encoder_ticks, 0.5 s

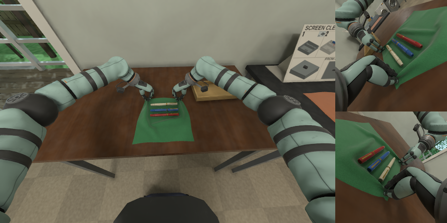R joints 83 39 -59 62 128 -80 -34, 627 -74 15, 0 0 -100, 3 100 0, 0, tips 12 29 105, 18 40 105, 3 40 106. L joints 87 43 -69 63 134 -74 -37, 628 86 16, 0 1 -100, -5 100 1, 0, tips 12 -30 105, 18 -41 105, 3 -40 106. Torso joints 151. Base. Head -2 38. Camera 211 -3 453, 60 -2 -80, -3 -100 1
2998,2490,1378,2753,3505,1137,1665,0,12,29,105,18,40,105,3,40,106,3042,2532,1268,2764,3576,1206,1625,0,12,-30,105,18,-41,105,3,-40,106,151,0,0,2048,2029,2482

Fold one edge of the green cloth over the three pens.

3013,2514,1363,2784,3526,1141,1681,0,14,43,101,17,35,103,4,39,104,3051,2554,1273,2802,3578,1205,1648,0,14,-48,100,16,-34,102,3,-38,104,152,0,0,2048,2027,2482
